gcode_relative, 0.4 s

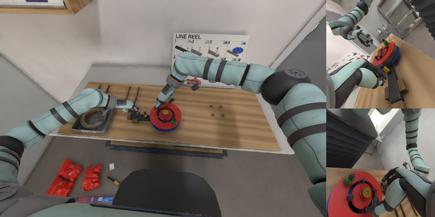R 446 32 135, 0 0 -100, -63 78 0, 29, tips 12 11 91, 13 67 91, 5 36 62. L 443 185 65, 8 -27 -96, -25 93 -28, 0, tips 13 -43 102, 19 -46 105, 4 -39 104. Base. Camera 130 9 587, 56 5 -83, 8 -100 -1

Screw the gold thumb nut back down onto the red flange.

T1 G91 G1 X-0.6 Y-0.6 Z1.3 A0.0 B0.0 C0.0 S28.9
T2 G91 G1 X-0.2 Y0.4 Z1.9 A0.0 B0.0 C0.0 S0.1
T2 M100 (thumb) -1.0 7.6 3.1
T2 M100 (index) 0.4 -5.4 1.9
T2 M100 (middle) 0.4 -2.8 1.7
